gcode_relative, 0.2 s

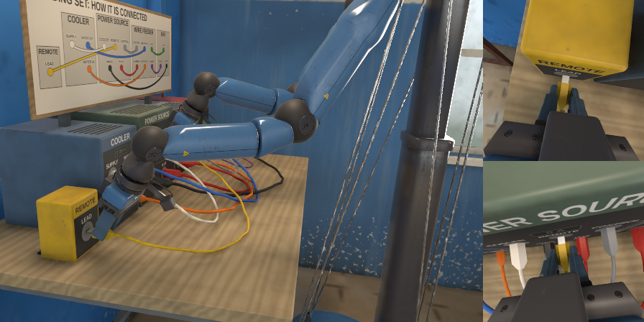R 622 95 149, 49 1 -87, 0 -100 -1, 22. L 624 485 59, 50 -2 -87, -2 -100 1, 22. Base. Camera 217 1180 427, 16 -95 -26, -98 -18 5

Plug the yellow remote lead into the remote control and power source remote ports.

T1 G91 G1 X3.9 Y0.1 Z-0.7 A0.0 B0.0 C0.0 S0.3
T2 G91 G1 X4.6 Y-0.1 Z-0.8 A0.0 B0.0 C0.0 S0.3
